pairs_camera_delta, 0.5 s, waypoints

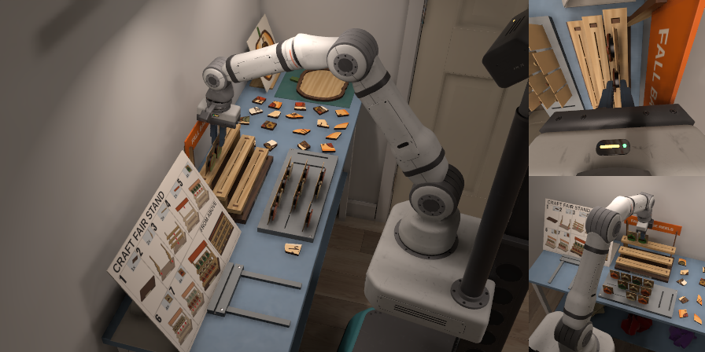R -131 -100 1714, -7 73 68, -96 -23 16, 12. Camera 2010, -1 -76 -65

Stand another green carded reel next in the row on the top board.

position x=+0 y=+0 z=+1 grip=+14
